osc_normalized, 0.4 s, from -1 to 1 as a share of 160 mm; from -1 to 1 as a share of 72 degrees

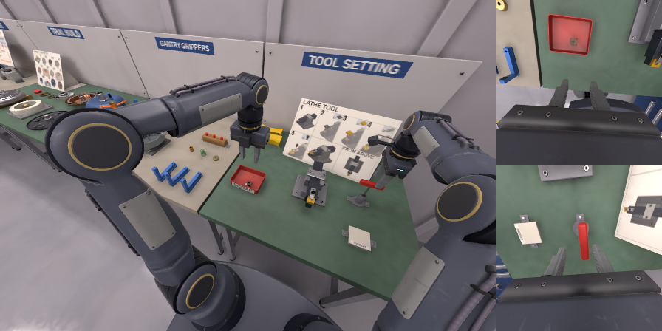R 584 -239 160, 0 -1 -100, 100 1 0, 46. L 421 199 239, -1 0 -100, 1 -100 0, 38. Base. Camera 46 34 627, 63 29 -72, 41 -91 0

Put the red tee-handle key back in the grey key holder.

[-0.348, -0.004, 0.225, 0.000, 0.000, 0.000, -0.61, -0.005, 0.002, 0.002, -0.001, 0.002, 0.000, -0.37, 0.000, 0.000, 0.000]
